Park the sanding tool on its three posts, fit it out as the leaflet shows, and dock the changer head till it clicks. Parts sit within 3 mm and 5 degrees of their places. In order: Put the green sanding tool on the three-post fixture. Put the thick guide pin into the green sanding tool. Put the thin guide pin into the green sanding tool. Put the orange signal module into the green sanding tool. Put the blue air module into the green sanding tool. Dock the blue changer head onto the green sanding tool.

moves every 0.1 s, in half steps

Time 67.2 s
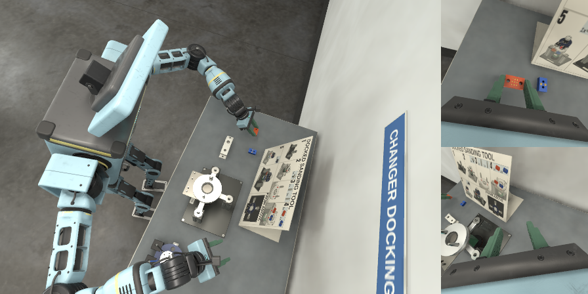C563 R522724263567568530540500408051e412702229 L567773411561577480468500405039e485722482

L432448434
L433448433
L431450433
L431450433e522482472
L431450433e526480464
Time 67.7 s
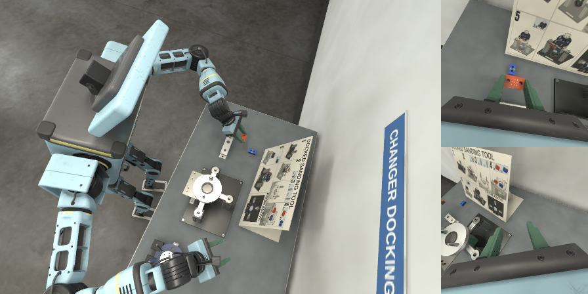C563 R522724263567568529540500408051e412702229 L550760394561576480468500405039e489719477

L429454432e527484455
L429456429e528484448
L429462429
L426466429502500501500
L424474428
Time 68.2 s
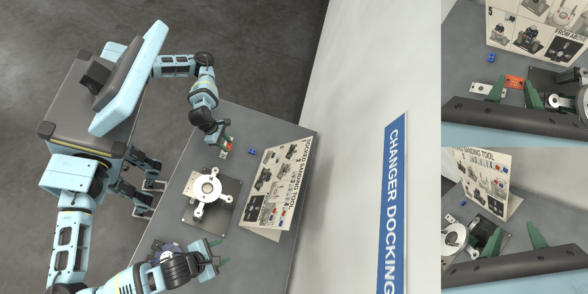C563 R522724263567568529540500408051e412702229 L530749375561577480468501405039e496716463

L424476425
L424482425
L424486425
L421494426e511476402
L421498426499500502500e505446402
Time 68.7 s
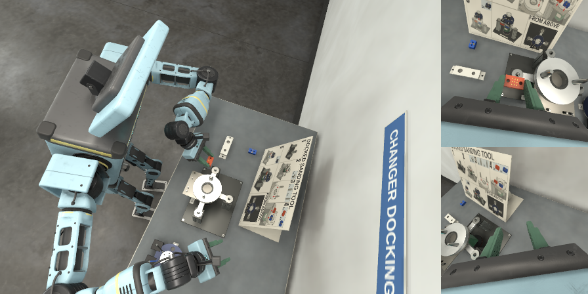C563 R522724263567568529540500408051e412702229 L507744353561576480468501405039e501713438

L427502431e499440408
L437504438500500503500e491444414
L450506453e489466433
L465502467
L482502484500500500500
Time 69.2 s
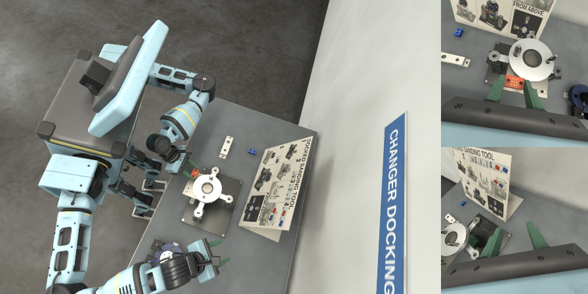C563 R522724263567568529540500408051e412702229 L494745339561577480468500405039e499702417

hold
L500500500
hold
hold
L499504502
L499508502
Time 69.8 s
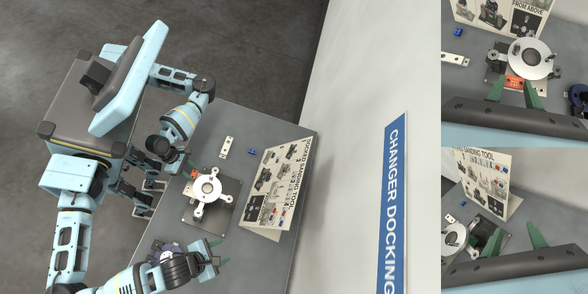C563 R522724263567568530540500408051e412702229 L493746339561577480469501405039e499702416

L499510502
L499508502
L500510500
L500510500
L500510500
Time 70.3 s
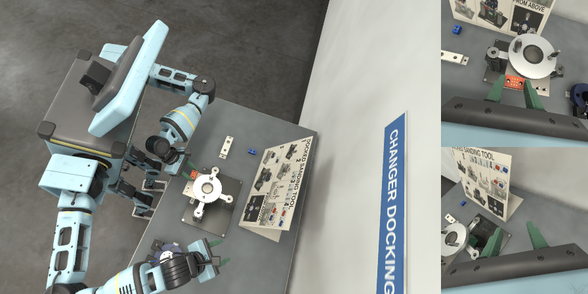C563 R522724263567568530540500408051e412702229 L493748339561577480469500405039e499704416

L500510500
L500510500
L500500500
hold
hold
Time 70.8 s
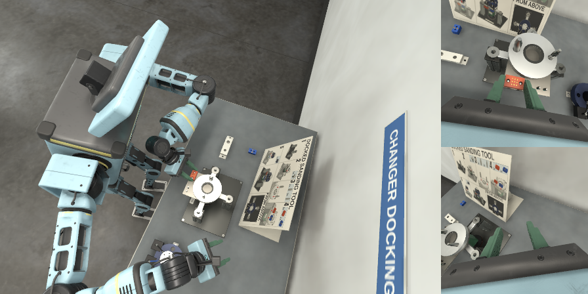C563 R522724263567568530540500408051e412702229 L493749339561577480469501405039e499704416

hold
hold
hold
L501500498500500500511
hold
hold
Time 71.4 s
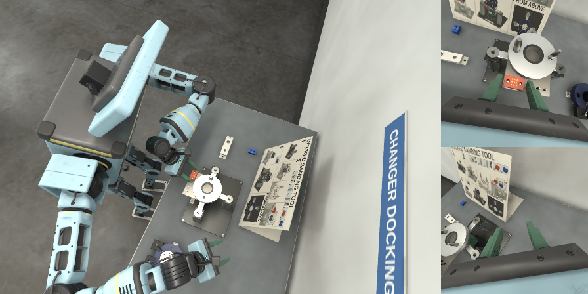C563 R522724263567568530540500408051e412702229 L493749339561577480469501405050e499704416

hold
L496492502
L485474506e498464496
L476450512e497426498
L468428521e492404504
L466424527e487404510
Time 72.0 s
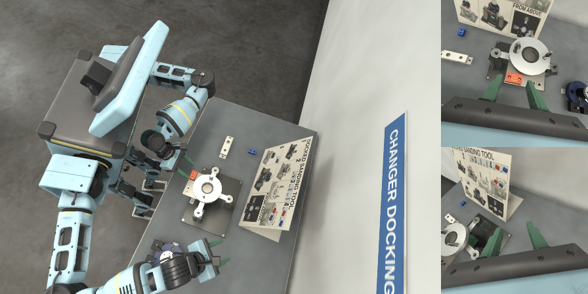C563 R522724263567568530540501408051e412703229 L489739342561577480468500405050e498691416

L476440524e486420515
L488464519502500501500
L497484508
hold
hold
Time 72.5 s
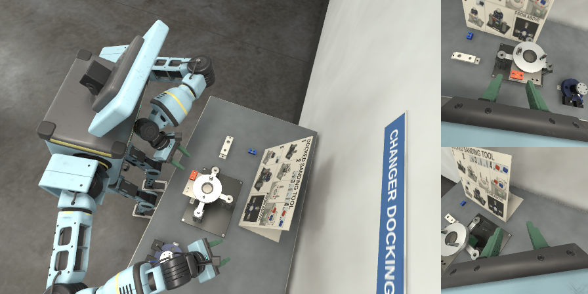C563 R522724263567568530540500408051e412702229 L485729345561577480468500405050e496680419

hold
B499500502
B494500512
B487500527
B480500542
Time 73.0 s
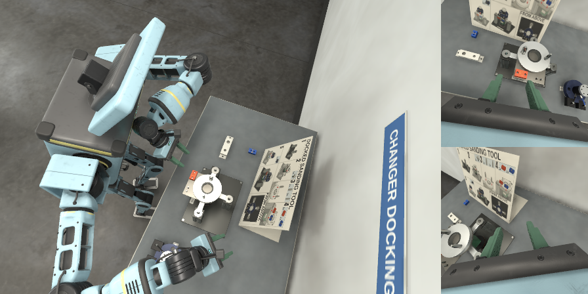C563 R525725270565568533545501411051e415702229 L484730350561577483474500404050e492680423

B474499555
B470498564
B468498570
B467498571
B468499569
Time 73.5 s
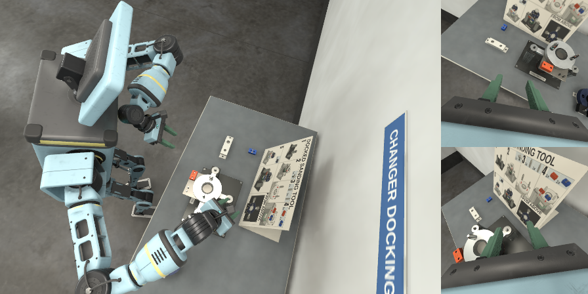C563 R530724305555568548566501425051e433702237 L470729372564577499498500400050e462680443

B471499562
L500500500 B476499552
B481499540
B488500525
B496500510
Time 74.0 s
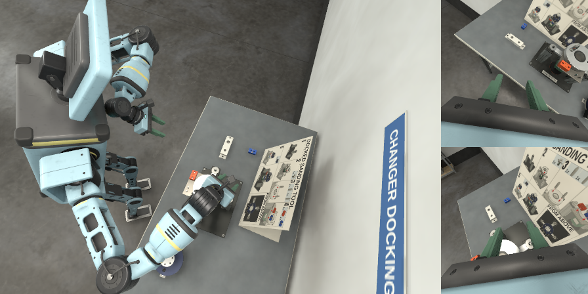C563 R528724326547568556576500436051e445702246 L459729383563577509514500401050e437680454

hold
hold
hold
hold
hold
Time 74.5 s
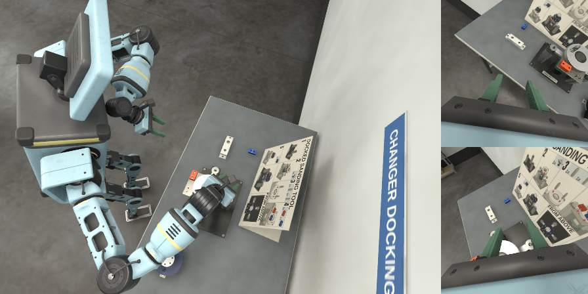C563 R529724326547568556576500435051e445702246 L460729383563577509513500401050e437680454

hold
hold
R508512516500508500494 L502498524
R514524534500518500500 L501496554497500500500
R521536552500526500500 L503496584493502502500
